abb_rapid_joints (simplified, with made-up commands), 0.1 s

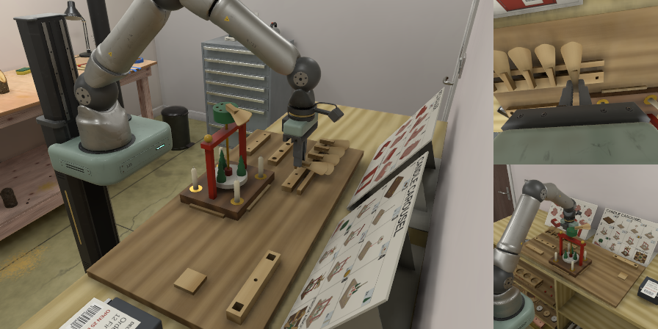R joints -8 40 2 86 0 54 12, 619 107 935, 0 3 -100, -3 -100 -3, 10. Torso joints 517. Base. Camera 903 -687 1381, -42 77 -48, 88 48 -1
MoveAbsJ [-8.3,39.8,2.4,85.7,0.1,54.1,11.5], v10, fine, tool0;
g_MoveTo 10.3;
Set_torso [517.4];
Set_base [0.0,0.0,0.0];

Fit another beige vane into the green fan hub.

MoveAbsJ [-8.8,35.3,0.4,85.9,1.1,58.6,17.0], v300, fine, tool0;
g_MoveTo 0.3;
Set_base [0.0,0.2,0.0];
